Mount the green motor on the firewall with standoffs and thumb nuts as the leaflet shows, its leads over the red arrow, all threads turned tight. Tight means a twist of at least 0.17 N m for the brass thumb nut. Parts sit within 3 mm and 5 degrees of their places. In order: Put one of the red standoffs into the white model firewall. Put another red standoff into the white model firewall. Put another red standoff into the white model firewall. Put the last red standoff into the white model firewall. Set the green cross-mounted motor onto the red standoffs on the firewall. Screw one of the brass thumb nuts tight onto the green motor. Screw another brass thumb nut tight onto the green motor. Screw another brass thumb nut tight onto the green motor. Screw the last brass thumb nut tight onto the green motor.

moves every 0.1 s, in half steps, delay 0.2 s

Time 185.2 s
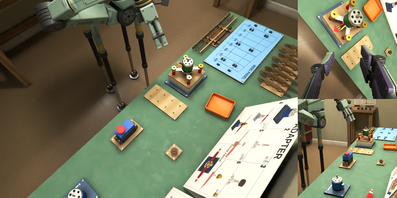C558 R502645411534585461516453413050e396622427

hold
hold
hold
R500500500
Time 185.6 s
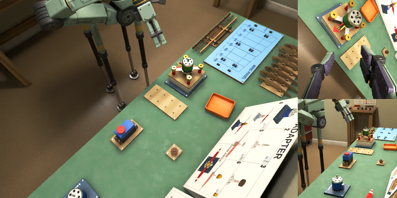C558 R502645412536584459515451414050e394622429

hold
hold
hold
hold
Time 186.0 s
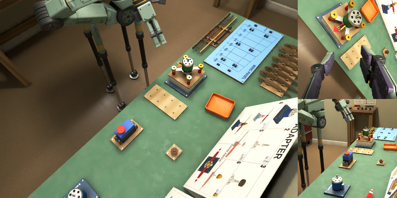C558 R502645412536584459515452414050e394622429

hold
hold
hold
hold
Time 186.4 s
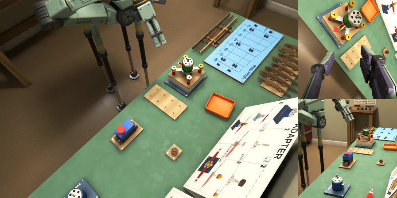C558 R502645412536584459515452414050e394622429

done
